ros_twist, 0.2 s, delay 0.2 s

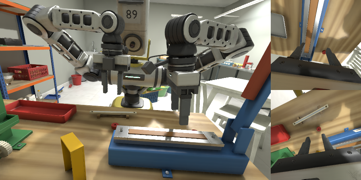R 318 -60 148, 0 1 -100, 12 99 1, 40. L 417 145 130, 0 13 -99, -100 -1 0, 72. Base. Camera 742 23 295, -95 -1 -32, -3 100 7

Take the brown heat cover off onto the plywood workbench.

right_twist: {linear: {x: -0.009, y: -0.006, z: 0.001}, angular: {x: 0.00, y: 0.00, z: -0.40}}
right_gripper: {position: 0.040}
left_twist: {linear: {x: 0.031, y: -0.042, z: 0.000}, angular: {x: -0.14, y: 0.00, z: 0.00}}
left_gripper: {position: 0.072}
cmd_vel: {linear: {x: 0.000, y: 0.000}, angular: {z: 0.00}}
